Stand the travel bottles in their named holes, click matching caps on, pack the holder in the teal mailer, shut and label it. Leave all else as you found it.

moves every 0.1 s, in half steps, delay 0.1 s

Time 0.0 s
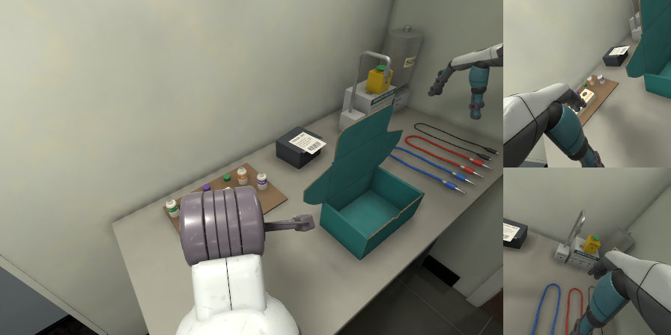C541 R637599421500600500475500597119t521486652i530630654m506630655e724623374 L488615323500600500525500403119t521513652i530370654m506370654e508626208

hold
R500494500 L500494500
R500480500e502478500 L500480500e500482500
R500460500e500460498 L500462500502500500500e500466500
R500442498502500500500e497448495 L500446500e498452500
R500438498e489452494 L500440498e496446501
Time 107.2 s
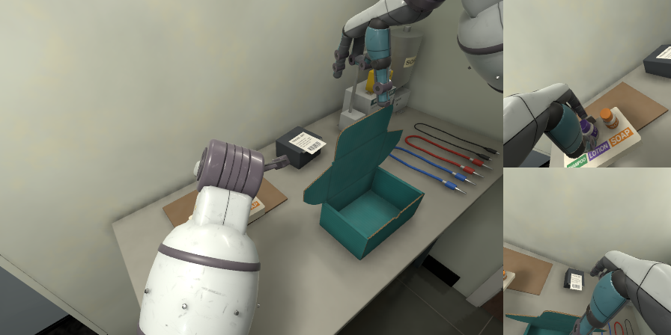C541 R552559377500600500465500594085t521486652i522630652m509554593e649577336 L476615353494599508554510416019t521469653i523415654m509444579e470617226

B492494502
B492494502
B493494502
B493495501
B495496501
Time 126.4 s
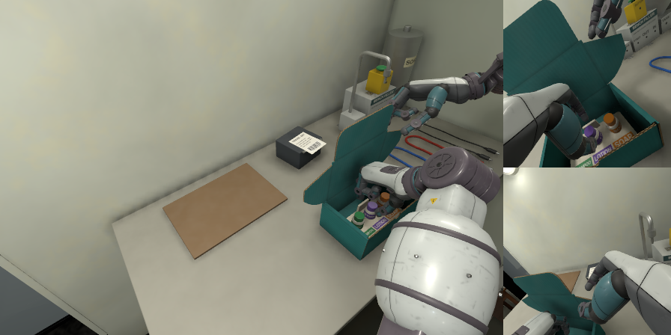C541 R587598395433558453443500582016t521533653i523583655m509554593e686611305 L569633362494599509554511417024t521472653i522411654m508444579e535621239

R469526477 L504422501502500498500i500499500m500502509e493468523
R484514487t500504500i500496500 L508414501505500497500m500502509e497468524
Rt500504500i500496500 L514402502507500495500m500500507e500468526
Rt500504500i500496500 L516402500509500495500m500500505e498462528
Rt500504500i501495500 L514400502509500495500e478442529
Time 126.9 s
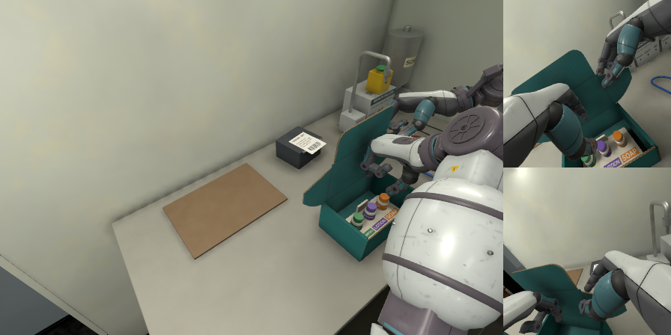C541 R581603390433558454443500582007t521539653i523578655m509554591e684615302 L571612362496599512554513417026t521474653i522410654m509446589e534614245

Rt500504500i501495500 L512400502509500495500m500500502e476436529
Rt500504500i501495500 L512402504507500495500e488444529
Rt500504500i500495500 L516402504507500495500e500452528
Rt500504500i500495500 L513402508509500495500e486434526
Rt500504500i501495500 L507408521509500495500e484430526
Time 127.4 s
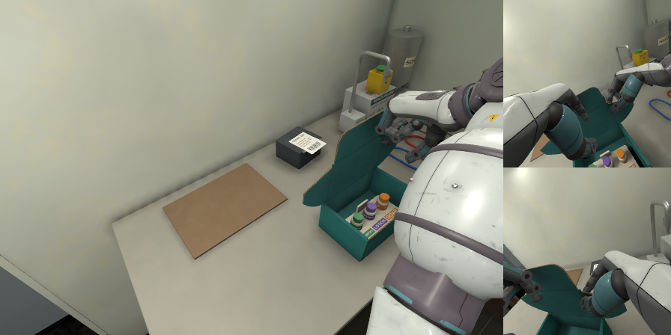C541 R581603390433558454443500582000t522545653i524570655m509554591e684615302 L574587363500598519555516418026t521474653i522410654m509446592e531600252

Rt500501499i500499499 L494420538509500495500e492434527
Rt500506498i501494498m500501500 L487446563507500495500e492434525
R498510502t501512496i502489496m500500497 L476466581507500495500e495438521
R493516507t502515495i503486494m500500496 L468488592507500495500e507456521
R488520514m500500496 L467504590
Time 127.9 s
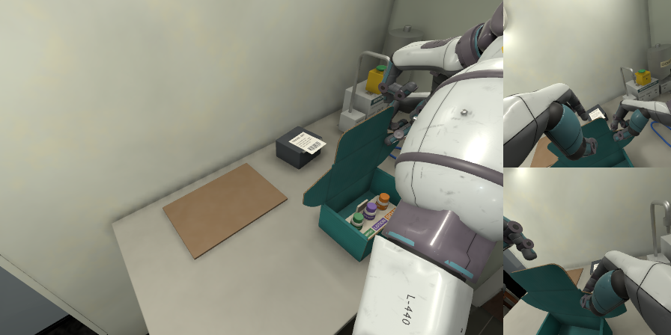C541 R580603390433558453443500582000t522547653i525566654m509555589e684615302 L574569374503597526556519419026t521474653i522410654m509446592e528583259

R482520524t501516495i502487495m500500496 L471526575504500499500
R480520527t499515495m500500496 L478544555
R485518520m500500496 L485562534504500499500
Ri502485494m500500496 L489566519
L495558509
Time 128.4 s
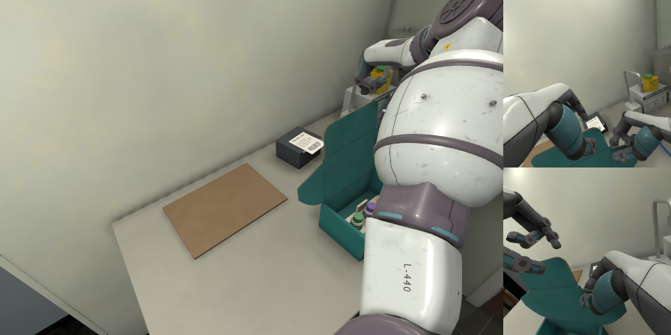C541 R577604395433557453442500582000t524549652i526567655m509555582e680611304 L568575390505596528556520419026t521474653i522410654m509446592e533582262

R498514500t498513495m500501498 L500542502
L508520489502500502500e492512489
L518500474502500502500e488506488
L526490463502500502500
L532496458502500500500
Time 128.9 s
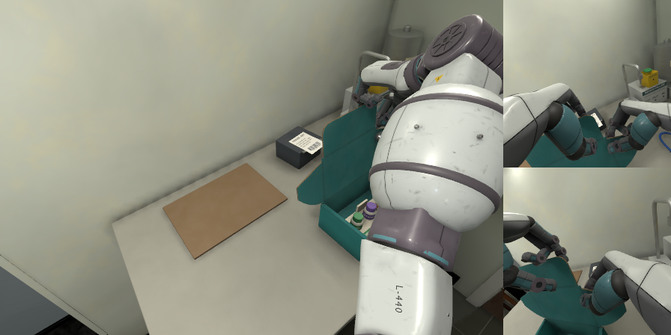C541 R577604395433557453443500582000t524549652i526567655m509556579e680611304 L569583389505595529556522420026t521474653i522410654m509446592e531587259

L533504456
L532514458500500500500
L530524460500500502500i500503500
L528534464i500505500
L525542469500500502500
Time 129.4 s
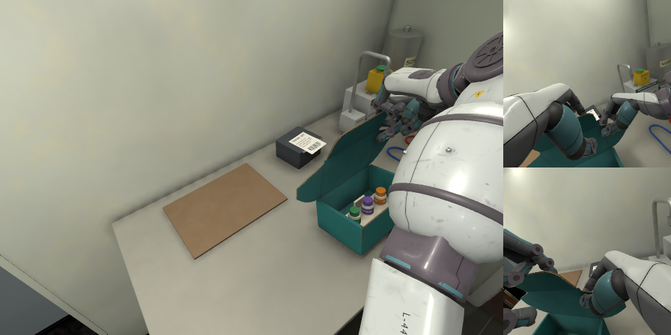C541 R577604395433557453443500582000t523548652i526565654m509556579e680611304 L577584378504595532556524421028t521474653i522405655m509446593e530593255

L520550473500500502500t500501501i500507500
L515556478502500502500e505546479
L511560483i500505500e505546477
L505556493502500500500e503536480
Rt504513496i501489496 L502542498
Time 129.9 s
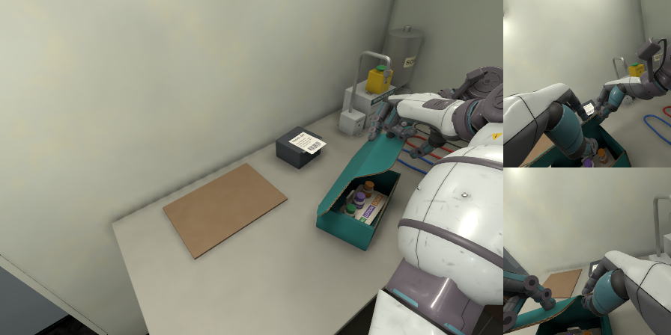C541 R577606395433558453442500582000t519548652i526565654m509556579e680612304 L582595371502594534555527421027t521475654i522410655m509446593e530603250

R502494502500502500500t506515495i501488495 L498512498498500500500
Rt507515495 L494472497t500497500i500502500
Rt508516495 L483438491494500497500t500494500i500501500
Rt509516495i502489496 L472424484t500494500e480460511
Rt508511497i501494498m500500499 L453416473497500495500t500498499i501505499e467458501
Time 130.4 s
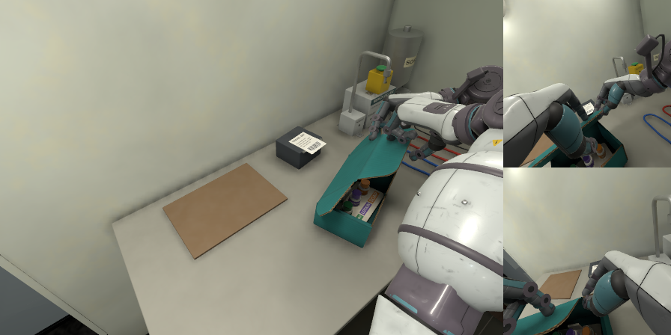C541 R577605395433558454443500582000t517548652i525564654m509556579e680612304 L581593370502594534555527421024t521473654i522410655m509446593e530603250

R500504498t506507498i500498499 L438420465499500494500t500495499i501510499m500500498e458468486
R505502493t506506499i500497499 L421442458502502486500t500494499i501509499m500500496e447492462
R510502485 L406470454505502479500t500501500i500499500m500500501e438518438
R511500481t507506499 L396496450508504471500t500502501i500496501e437540418
R509498483t505505499i500497499 L394504450509504469500e441546408
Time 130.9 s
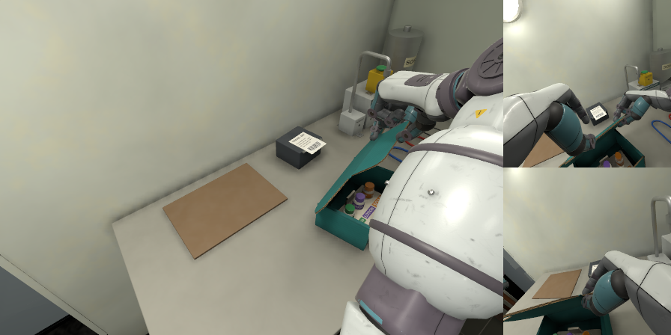C541 R578605394433558454443500582000t519548653i525566654m509556578e681613303 L565577361511593534556522421013t522466653i523419654m509446590e518598244

Rt502502500i500499500 L394510450509504469500e447546403
R503500496t500500499i500501500 L394512450511504469500e454544402
R500502498t500499500 L396518452511504467500e460544401
Ri500501500 L397526459511504465500
Rt501499500i500501500 L407536472509504465500
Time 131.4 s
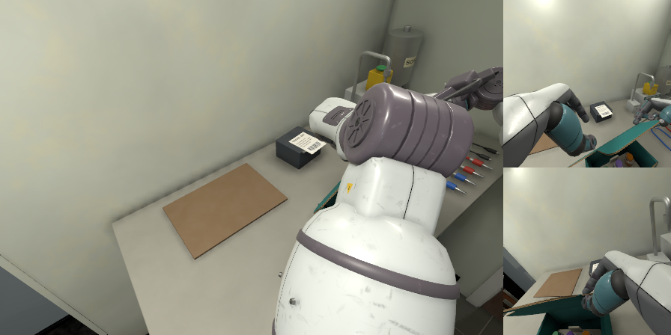C541 R579605392433558454443500582000t518547653i525567654m509556578e683615302 L540579350537584540558513420017t522468654i523415655m509446593e505609220

Rt500497500i499503500 L421548486509504463500
Rt501493500i499509500m500498503 L439564503509504465500
R502502502t502490500i498514499m500499505 L456570514509502467500
R511500510t502489500i498518499m500499510 L473562520506502473500
R524500516498500498500i499510500m500501508 L485546518505500481500
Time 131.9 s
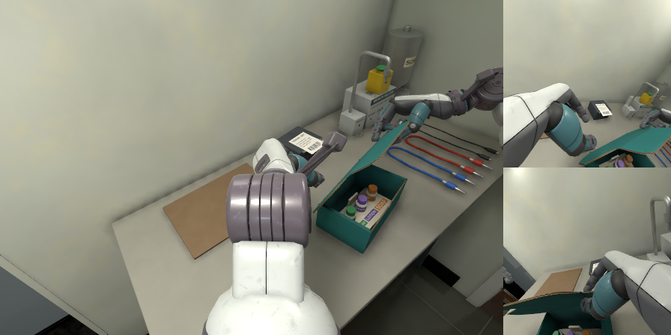C541 R579605391433558454443500582005t520540653i524576654m509554581e683615302 L522590347561566544558502418017t522468654i523415655m509446593e505620205

R531500521i500502501m500500506 L494526511503500490500
R535500523498500498500i500498501m499501506
R531498521m499501507
R526496516500500498500m500500504
R515500508m500499500 L500500500
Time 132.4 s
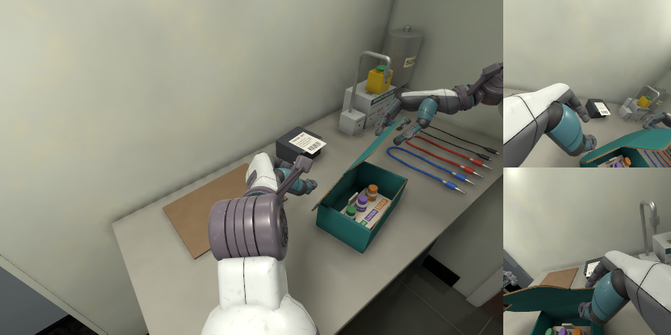C541 R586605396434558453443502582017t521532653i523585655m508555593e685612304 L521596350567558545557498418017t522468654i523415655m509446593e508624204

R505502505500500498500i500498500
Rm500500499
R498500500
hold
hold
